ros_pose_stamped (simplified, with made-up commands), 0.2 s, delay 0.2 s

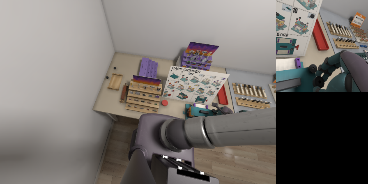R 276 -347 153, 0 0 -100, 76 -65 0, 18, tips 15 29 124, 24 63 125, 6 61 125, -10 43 56, -22 41 51. Base. Camera 1 163 881, 42 8 -90, 19 -98 0
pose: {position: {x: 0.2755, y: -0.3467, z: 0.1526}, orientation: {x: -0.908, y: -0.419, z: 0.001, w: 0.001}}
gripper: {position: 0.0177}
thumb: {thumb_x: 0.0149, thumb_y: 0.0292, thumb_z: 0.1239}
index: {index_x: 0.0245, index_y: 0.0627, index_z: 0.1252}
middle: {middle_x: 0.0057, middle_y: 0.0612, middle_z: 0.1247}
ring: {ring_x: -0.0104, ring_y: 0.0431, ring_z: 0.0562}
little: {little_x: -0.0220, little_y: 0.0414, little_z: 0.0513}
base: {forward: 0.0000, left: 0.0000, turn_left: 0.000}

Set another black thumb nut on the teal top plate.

pose: {position: {x: 0.2642, y: -0.3659, z: 0.1349}, orientation: {x: -0.913, y: -0.407, z: 0.001, w: -0.001}}
gripper: {position: 0.0027}
thumb: {thumb_x: 0.0157, thumb_y: 0.0380, thumb_z: 0.1219}
index: {index_x: 0.0228, index_y: 0.0580, index_z: 0.1244}
middle: {middle_x: 0.0064, middle_y: 0.0582, middle_z: 0.1239}
ring: {ring_x: -0.0105, ring_y: 0.0433, ring_z: 0.0559}
little: {little_x: -0.0215, little_y: 0.0414, little_z: 0.0518}
